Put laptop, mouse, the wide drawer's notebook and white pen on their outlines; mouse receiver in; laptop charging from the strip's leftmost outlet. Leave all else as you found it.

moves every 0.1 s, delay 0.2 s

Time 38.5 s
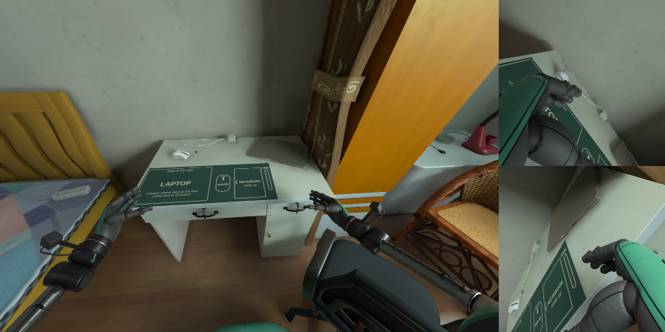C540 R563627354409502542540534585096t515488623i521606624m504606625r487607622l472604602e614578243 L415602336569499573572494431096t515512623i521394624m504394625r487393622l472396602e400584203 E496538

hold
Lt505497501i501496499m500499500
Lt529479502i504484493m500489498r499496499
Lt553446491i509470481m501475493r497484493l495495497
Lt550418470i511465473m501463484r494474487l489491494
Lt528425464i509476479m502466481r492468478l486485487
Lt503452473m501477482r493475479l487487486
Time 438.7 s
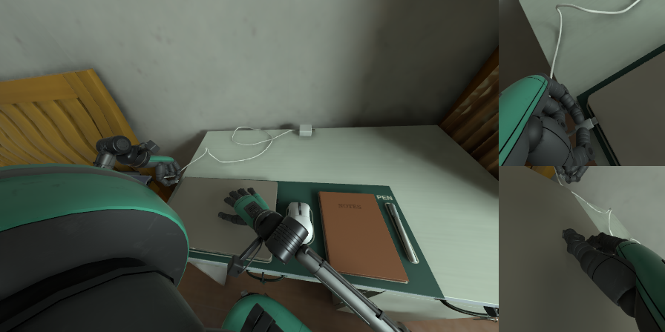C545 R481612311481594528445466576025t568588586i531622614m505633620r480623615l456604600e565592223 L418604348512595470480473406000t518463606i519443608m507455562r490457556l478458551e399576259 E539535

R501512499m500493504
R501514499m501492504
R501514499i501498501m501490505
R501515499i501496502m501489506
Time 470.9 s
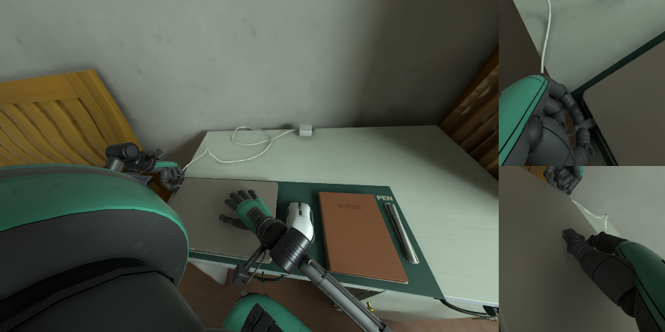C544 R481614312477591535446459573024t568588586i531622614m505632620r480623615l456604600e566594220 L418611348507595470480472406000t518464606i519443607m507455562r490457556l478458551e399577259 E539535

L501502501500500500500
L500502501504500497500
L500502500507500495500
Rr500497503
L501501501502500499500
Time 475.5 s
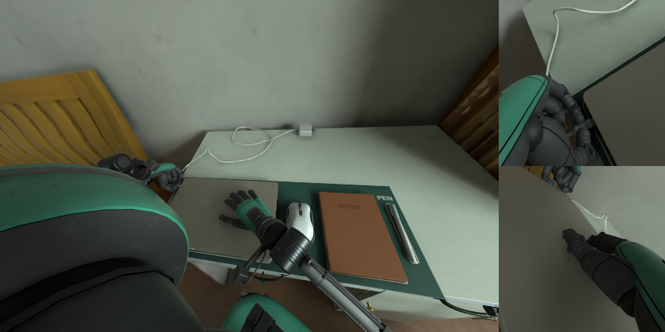C544 R481614312477591535446458573024t568588586i531622614m506632620r480623615l456604600e566594219 L418611348515598486477490403000t518464606i519443607m507455562r490457556l478458551e404581251 E539535

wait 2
L502501501501501500500
Rr500497502 L502501502502501499500
L501501501502501499500
Rm501466512
hold
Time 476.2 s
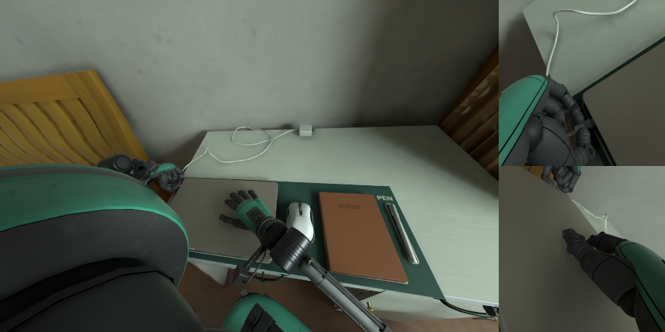C544 R481614312477591535446458573024t568588586i531622614m506632620r480623615l456604600e566594219 L419611349515598488476492403000t518464606i519443607m507455562r490457556l478458551e405582250 E539535

hold
Lt502490495i502509495
hold
hold
Ri500495503 Li502510494
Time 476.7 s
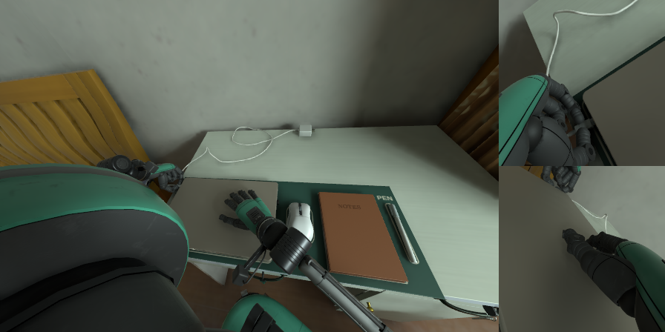C544 R481614312477591535446458573024t568588586i531622614m505632620r480623615l456604600e566594220 L418611348515598488475492403000t518464606i519443608m507455562r490457556l478458551e405582250 E539535

hold
Rr500496502
L502501501
hold
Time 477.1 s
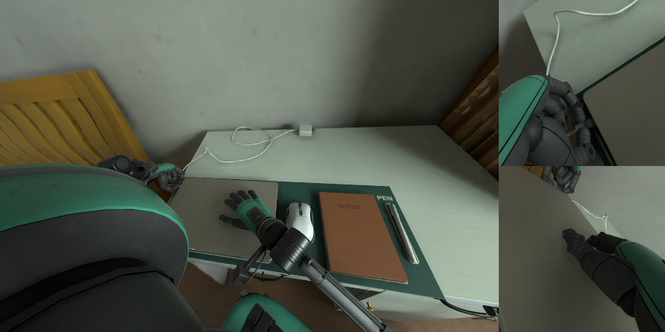C544 R481614312477591535446458573024t568588586i531622614m505632620r480623615l456604600e566594219 L418611349515598488476492403000t518464606i521443608m507455562r490457556l478458551e405582250 E539535

hold
hold
L502501502
hold
Rr500497503
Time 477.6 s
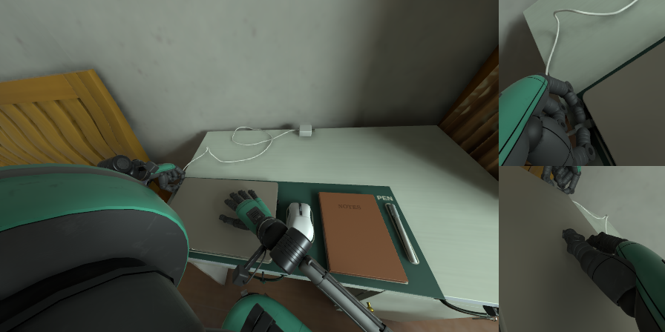C544 R481614312477591535446458573024t568588586i531622614m505632620r480623615l456604600e566594219 L419611349515598488476492403000t518464606i521443608m507455562r490457556l478458551e405582250 E539535

hold
hold
Rr500497501 Lt503489494
Rr500496502
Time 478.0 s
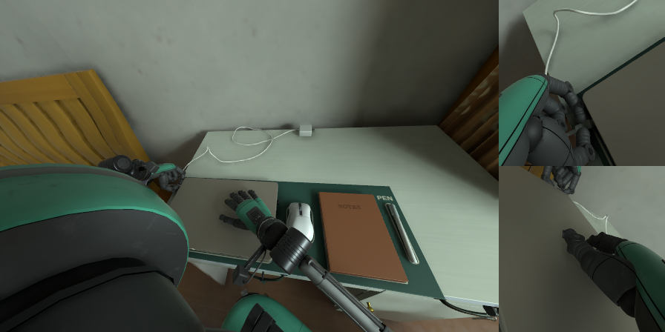C544 R481614312477591535446458573024t568588586i531622614m505632620r480624616l456604600e566594219 L419611349515598488475492403000t518464607i521443608m507455562r490457556l478458551e405582250 E539535

Rm502466512r500496501
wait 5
L502500500500497500500
L501500500500494500500
Rr500497502 L501500500500495500500
Lt504489494
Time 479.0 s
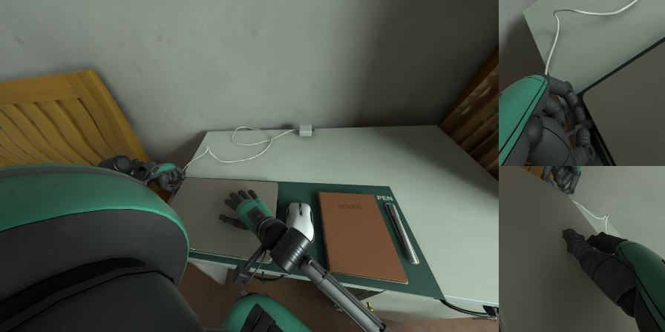C544 R481614312477591535446458573024t568588586i531622614m506632620r480623615l456604600e566594219 L419611349515598489478492403000t518464607i521443608m507455562r490457556l478458551e405582249 E539535

Ri499494503
hold
hold
L502501501500497500500
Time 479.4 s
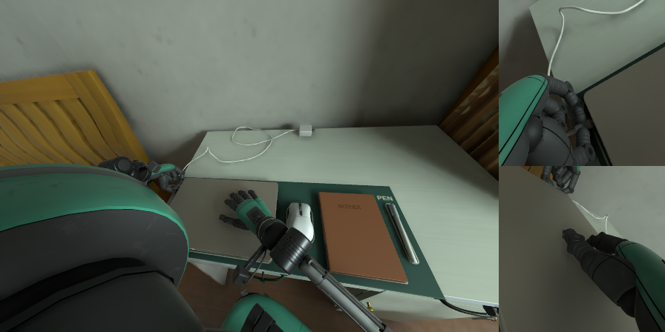C544 R481614312477591535446458573024t568588586i531622614m506632620r480623615l456604600e566594219 L419611348516598490481493402000t518464607i521443608m507455562r490457556l478458551e406582249 E539535

Rr500496502 L502501500500494500500
hold
L502500501
Ri500495503
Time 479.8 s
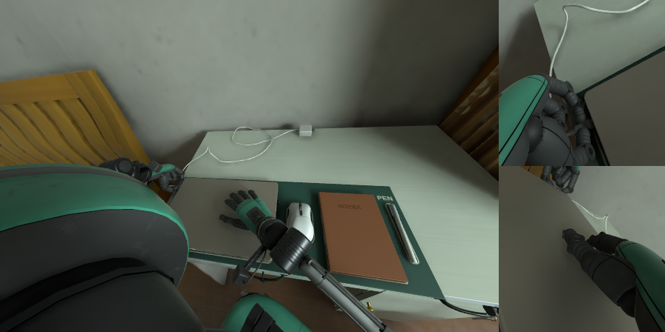C544 R481614312477591535446458573024t568588586i531622614m506632620r480623615l456604600e566594219 L419611348516598491486493401000t518464607i521443608m507455562r490457556l478458551e406583248 E539535

hold
hold
hold
L502499501
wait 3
